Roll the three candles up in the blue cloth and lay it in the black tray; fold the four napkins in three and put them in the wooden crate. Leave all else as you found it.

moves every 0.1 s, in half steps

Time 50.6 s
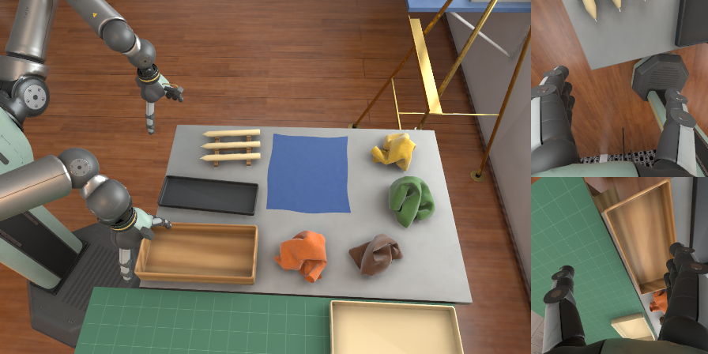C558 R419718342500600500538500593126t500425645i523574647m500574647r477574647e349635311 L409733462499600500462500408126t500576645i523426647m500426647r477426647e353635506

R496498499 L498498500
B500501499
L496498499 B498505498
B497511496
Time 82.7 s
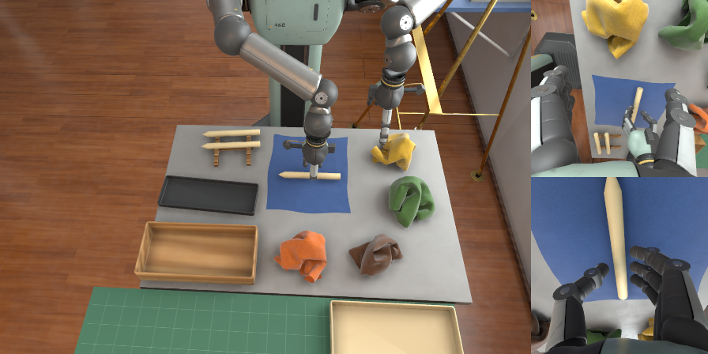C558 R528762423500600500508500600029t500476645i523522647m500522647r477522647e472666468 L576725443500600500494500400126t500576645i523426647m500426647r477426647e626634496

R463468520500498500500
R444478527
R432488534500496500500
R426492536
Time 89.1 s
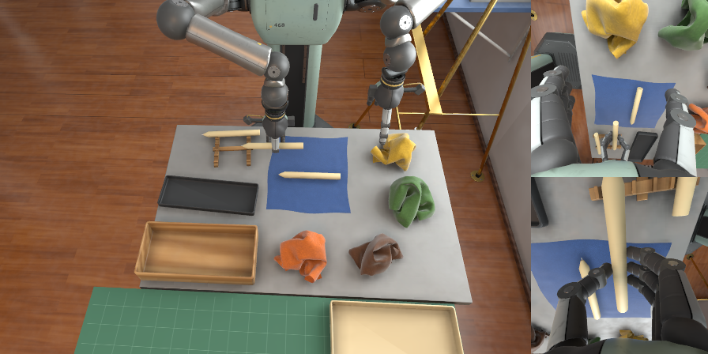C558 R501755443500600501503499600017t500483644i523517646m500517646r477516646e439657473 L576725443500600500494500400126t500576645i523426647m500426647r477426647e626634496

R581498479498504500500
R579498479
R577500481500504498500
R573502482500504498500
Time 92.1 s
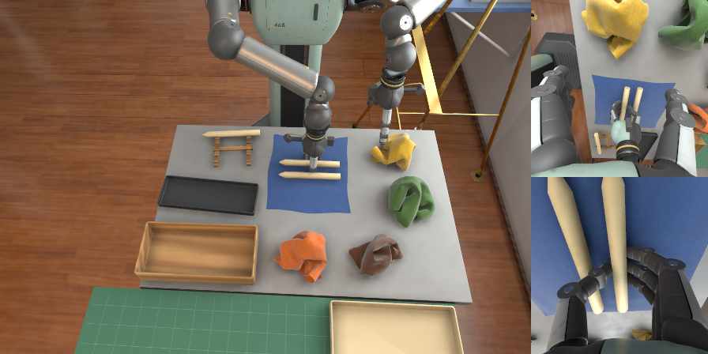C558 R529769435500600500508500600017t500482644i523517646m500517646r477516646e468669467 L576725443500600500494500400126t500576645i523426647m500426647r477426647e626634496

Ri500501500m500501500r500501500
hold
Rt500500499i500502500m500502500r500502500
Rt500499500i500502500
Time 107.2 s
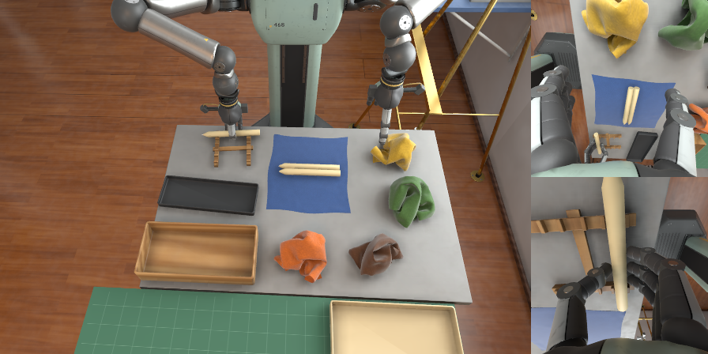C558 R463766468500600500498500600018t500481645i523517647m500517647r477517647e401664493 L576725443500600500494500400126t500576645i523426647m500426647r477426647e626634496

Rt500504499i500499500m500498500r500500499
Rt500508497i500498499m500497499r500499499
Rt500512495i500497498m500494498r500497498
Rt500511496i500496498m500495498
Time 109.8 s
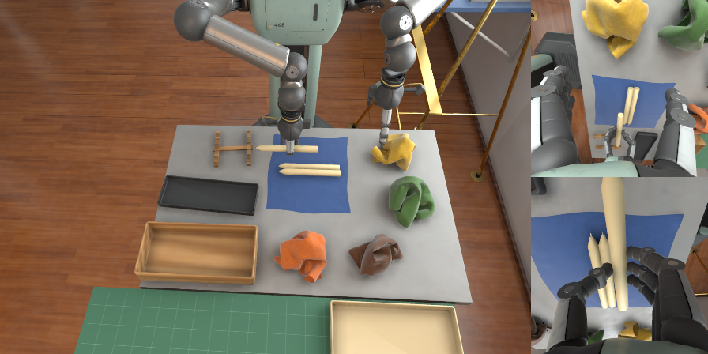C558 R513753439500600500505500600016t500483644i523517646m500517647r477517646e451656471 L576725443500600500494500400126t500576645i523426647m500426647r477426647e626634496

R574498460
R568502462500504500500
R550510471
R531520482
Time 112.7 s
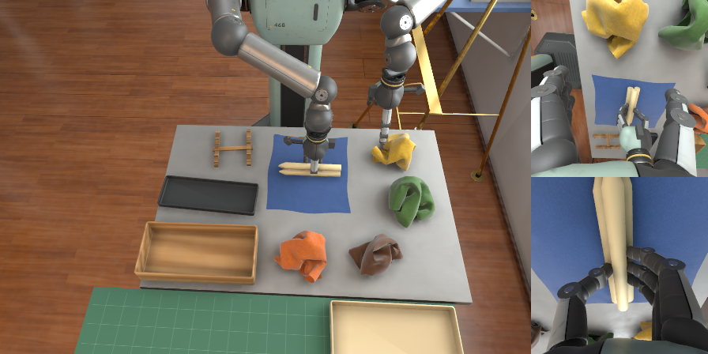C558 R529764429500600500507500600016t500483644i523517646m500517646r477517646e470666468 L576725443500600500494500400126t500576645i523426647m500426647r477426647e626634496

Rt500507498i500496499m500495499r500496499
Rt500503500i500499500m500499500r500499500
Rt500500499i500501500m500501500r500501500
Rt500500499m500501500r500501500
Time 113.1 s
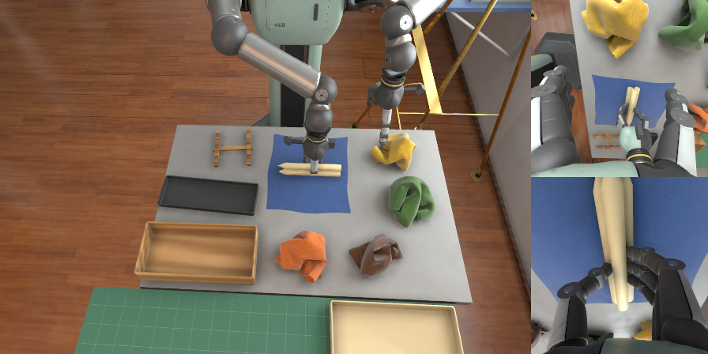C558 R529764429500600500507500600019t500481645i523518647m500518647r477518647e470666468 L576725443500600500494500400126t500576645i523426647m500426647r477426647e626634496

Rt500500499i500501500m500501500r500501500
Rt500499500i500501500m500501500r500501500
Rt500497500i500503500m500503500r500503500
Rt500496500i500503500m500504500r500504500
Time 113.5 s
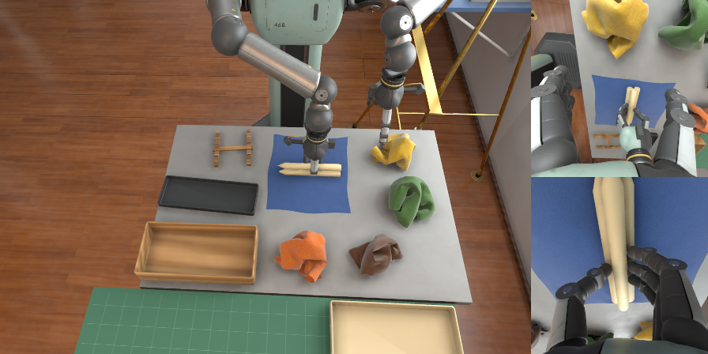C558 R529764429500600500507500600022t500480644i523520647m500520647r477520647e471666468 L576725443500600500494500400126t500576645i523426647m500426647r477426647e626634496

Rt500497500
Rt500499500r500501500
hold
hold
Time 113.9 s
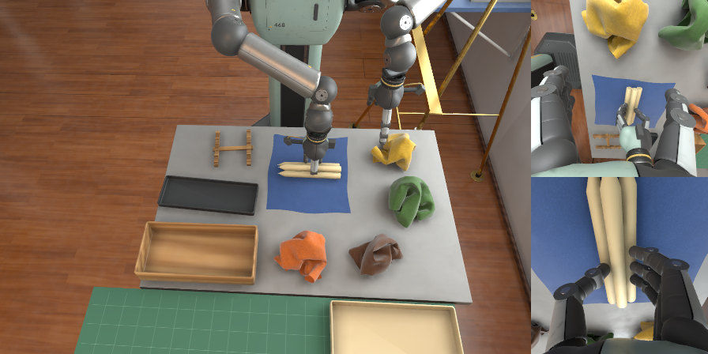C558 R529764429500600500507500600027t500478645i523521647m500522647r477522647e471666468 L576725443500600500494500400126t500576645i523426647m500426647r477426647e626634496

hold
R498496502 L498498500t500499500
R498494502 L496500498t500494502i500503501m500503501r500503501
R498490502 L496502494t500499500i500502500m500502500r500502500
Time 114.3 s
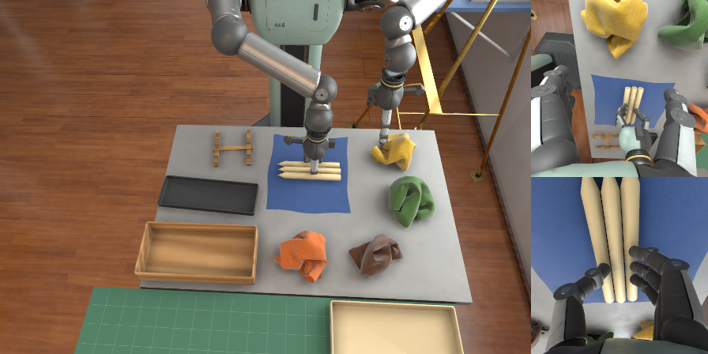C558 R529764429500600500507500600027t500478645i523521647m500522647r477522647e470666468 L576726442500600500494500400126t500573646i523427647m500427647r477427647e626634496

R498486502t500499500 L494502492t500497500i500505500m500505500r500505500
R498484502 L493502490t500497499
R498484502 L493502490i500504500m500504500r500504500
R498482502i500501500 L493502490t500497500i500504500m500504500r500504500
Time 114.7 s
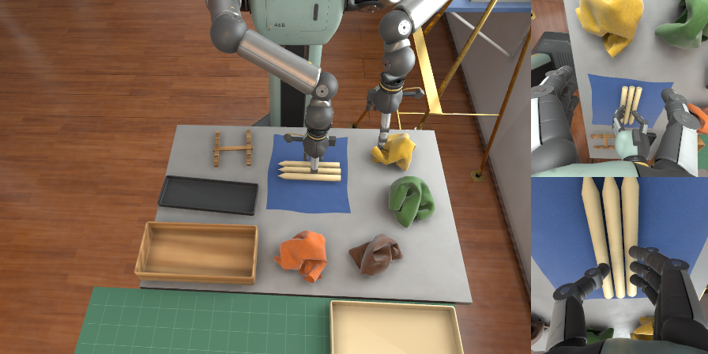C558 R529761429500600500507500600028t500477645i523521647m500522647r477522647e470664468 L575727440500600500494500400120t500570645i523433647m500433647r477433647e624634494

R498482502 L493502488t500497500i500504500m500504500r500504500
R496484500 L491504486t500497500i500504500m500504500r500504500
R496486498 L489506487t500495500i500504500m500504500r500504500
R494488494 L487506485t500495500i500504500m500504500r500504500
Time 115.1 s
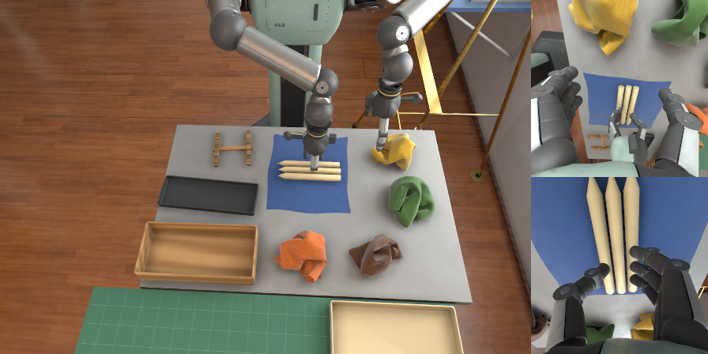C558 R529757428500600500507500600028t500477645i523522647m500522647r477522647e470663469 L573728436500600500494500400110t500565645i523438647m500438647r477438647e622635491

R492488492 L485508481i500504500m500504500r500504500
R487490491 L483510479t500494500i500504500m500504500r500504500
R487492487t500499500r500501500 L481512477t500492500i500505500m500505500r500505500
R485494485 L479514477t500491500
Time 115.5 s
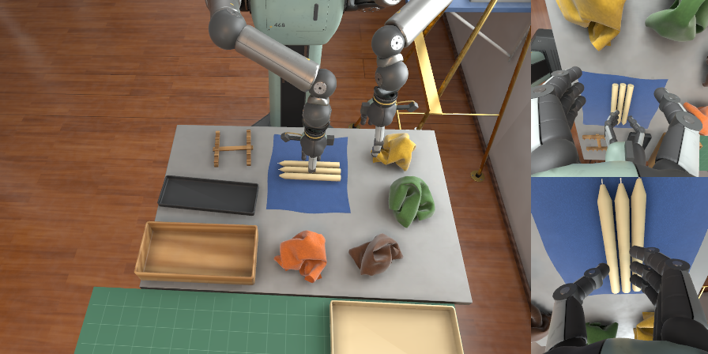C558 R526756425500600500507500600028t500477645i523522647m500522647r477522647e470662469 L569731431500600500494500400098t500558646i523443647m500443647r477443647e618636487

R483496483 L476516475t500492500i500505500m500505500r500505500
R483496481 L474516471t500493500
R481498479 L474518471t500494500i500505500m500505500r500505500
R481498479 L472520472498502500500t500494500e472528466
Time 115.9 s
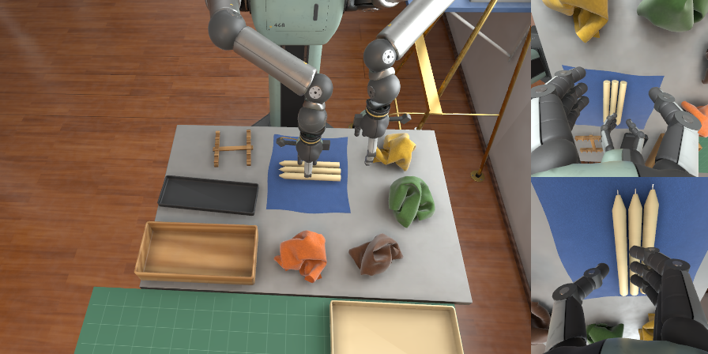C558 R523755421500600500507500600029t500476645i523522647m500522647r477523647e469662469 L564735425500600500494500400085t500551646i523448647m500448647r477448647e611639481

R481498479 L472520472t500494500i500505500m500505500r500505500e474536461
R481498477 L474518471t500494500i500507500m500507500r500507500e470530466
R481498477t500499500i500501500m500501500 L474518469t500494500i500505500m500505500r500505500
R481498479 L472518472t500494500i500504500m500504500r500504500
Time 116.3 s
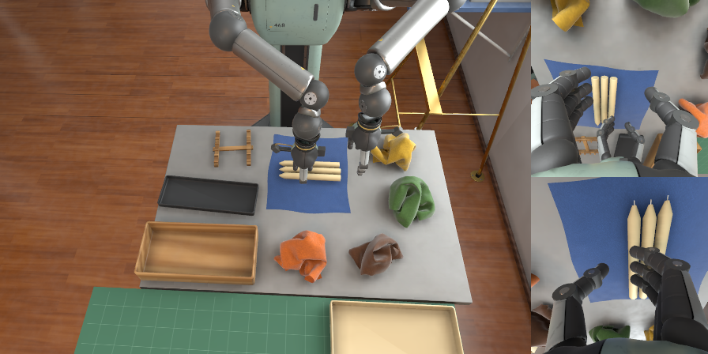C558 R519755416500600500507500600029t500476645i523522647m500522647r477523647e470663469 L559739419500600500493500400074t500545646i523454647m500454647r477454647e606644475

R481498479 L472518472t500494500i500505500m500505500r500505500
R481498479 L472518472t500495500i500508500m500508500r500508500
R481498479r500501500 L474518471t500497499i500506500m500506500r500506500
R481498479 L474518469500502498500t500496499i500505500m500505500r500505500
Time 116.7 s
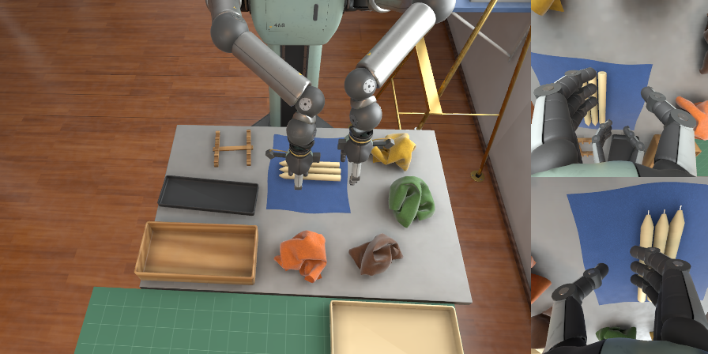C558 R515755410500600500508500600030t500475645i523523647m500523647r477523647e471664469 L553744411500600500493500400061t500540645i523461647m500461647r477461647e598648470

R481498479 L472518470t500495500i500505500m500505500r500505500
R481498479 L472520472t500495500i500505500m500505500r500505500
R481498479 L474516473498500500500t500495500i500505500m500505500r500505500
R487498489 L485510485t500495500i500505500m500505500r500505500e479528485
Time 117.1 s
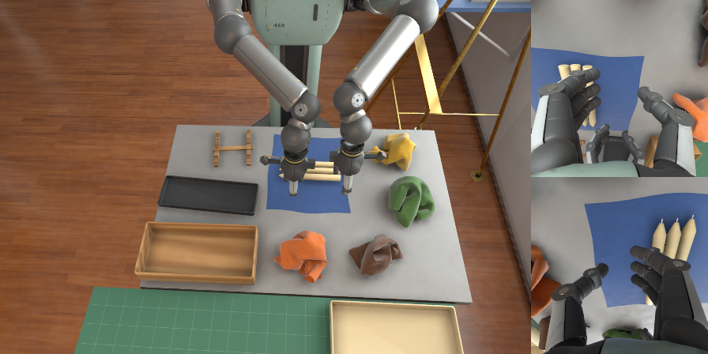C558 R511755405500600500507500600030t500475645i523523647m500523647r477523647e473665469 L548748405500600500492501400052t500535645i523466647m500466647r477466647e588653466

Lt500496499i500502499m500502499r500502499e499532486
Lt500487497i500507499m500507499r500507499e507532488
R500498504 L500498504t500499500i500501500m500501500r500501500e505534488
R496498498t500499500i500501500m500501500 L494504496t500493499i500505500m500505500r500505500e491532488
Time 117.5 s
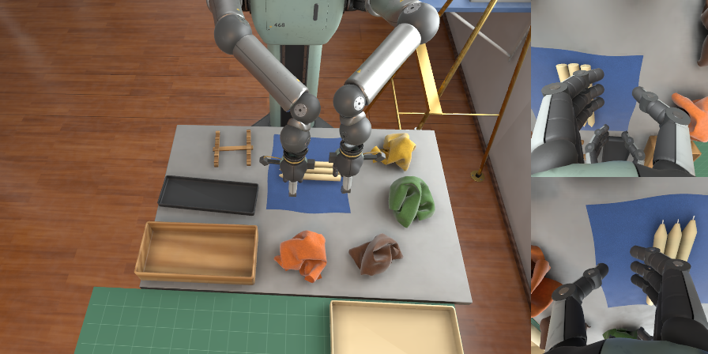C558 R511755405500600500507500600030t500475645i523523647m500523647r477523647e473665469 L547748404500600500493500400039t500527644i523471646m500471646r477471646e590659464

R487500487 L483512483t500501501i500501500m500501500r500501500
R485500487 L479512481t500499500
R490498495 L487506491t500490498i500506499m500506499r500506499e477524491
Lt500501500i500502500m500502500r500502500e494526492
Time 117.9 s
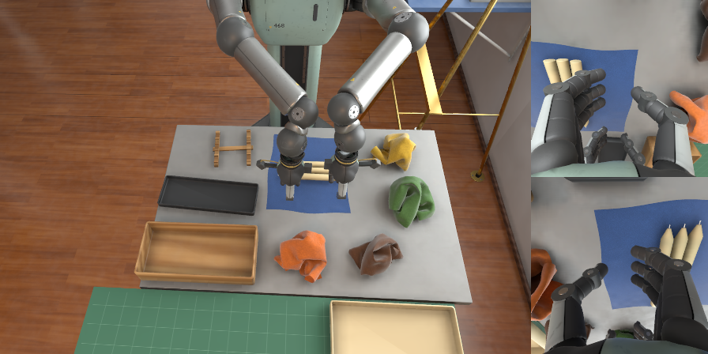C558 R509756402500600500507500600032t500475645i523524647m500524647r477523647e474667468 L544751401500600500492500400035t500525644i523473646m500473646r477473646e585663462

R498498502 L500502502t500500501
R494504496 L494512494t500502501e477526491
R489512491 L485524487t500497500i500501500m500501500r500501500e465538488
R490520493 L487534489t500501500e469540490
